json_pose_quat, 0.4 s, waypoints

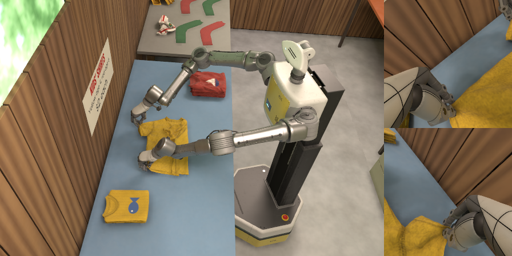R 790 -314 52, 0 0 -100, 99 14 0, 0, tips 20 56 129, 27 62 136, 4 58 135, -12 53 131. L 792 -9 42, 0 0 -100, -94 34 0, 0, tips 17 -42 134, 26 -56 136, 6 -53 135, -12 -51 131. Base. Camera 877 1109 1590, -19 -64 -74, -97 23 4
{"right": {"position": [0.790, -0.314, 0.052], "rotation": [0.002, -0.655, -0.756, 0.001], "gripper": 0.000, "thumb": [0.020, 0.056, 0.129], "index": [0.027, 0.062, 0.136], "middle": [0.004, 0.058, 0.135], "ring": [-0.012, 0.053, 0.131]}, "left": {"position": [0.792, -0.009, 0.042], "rotation": [0.001, 0.576, -0.818, -0.001], "gripper": 0.000, "thumb": [0.017, -0.042, 0.134], "index": [0.026, -0.056, 0.136], "middle": [0.006, -0.053, 0.135], "ring": [-0.012, -0.051, 0.131]}, "base": [0.000, 0.000, 0.000]}

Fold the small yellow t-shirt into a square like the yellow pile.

{"right": {"position": [0.786, -0.313, 0.059], "rotation": [0.001, -0.653, -0.757, 0.004], "thumb": [0.023, 0.085, 0.110], "index": [0.019, 0.033, 0.122], "middle": [0.005, 0.046, 0.128], "ring": [-0.012, 0.054, 0.131]}, "left": {"position": [0.790, -0.009, 0.045], "thumb": [0.024, -0.087, 0.107], "index": [0.018, -0.027, 0.121], "middle": [0.005, -0.040, 0.127], "ring": [-0.012, -0.052, 0.132]}, "base": [0.000, 0.001, 0.000]}
